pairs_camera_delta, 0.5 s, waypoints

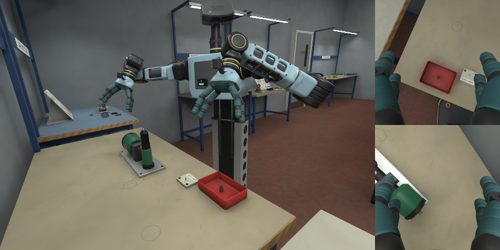R -331 -100 853, -35 92 -17, -94 -34 7, 112, tips 19 -66 131, 19 66 131, -19 66 131, -19 -66 131. L 85 -30 518, -26 94 -21, -82 -11 56, 112, tips 19 66 131, 19 -66 131, -19 -66 131, -19 66 131. Base. Camera 399, -6 -96 -27

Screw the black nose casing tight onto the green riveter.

done
